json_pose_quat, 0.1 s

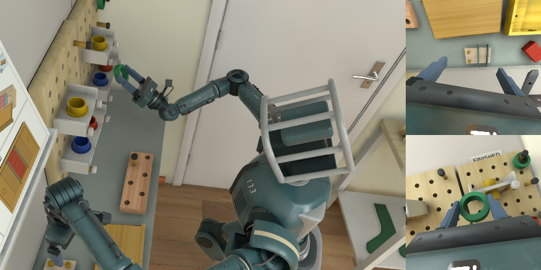R 629 -225 343, 84 4 54, 11 -99 -10, 59. L 511 328 243, 0 0 -100, 0 100 0, 110. Base. Camera 228 693 1133, 6 -69 -72, -94 -28 18
{"right": {"position": [0.629, -0.225, 0.343], "rotation": [0.071, -0.482, 0.017, -0.873], "gripper": 0.059}, "left": {"position": [0.511, 0.328, 0.243], "rotation": [0.000, 0.000, -1.000, 0.000], "gripper": 0.110}, "base": [0.000, 0.000, 0.000]}

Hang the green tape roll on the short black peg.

{"right": {"position": [0.639, -0.192, 0.402], "rotation": [0.095, -0.391, -0.003, -0.916], "gripper": 0.050}}
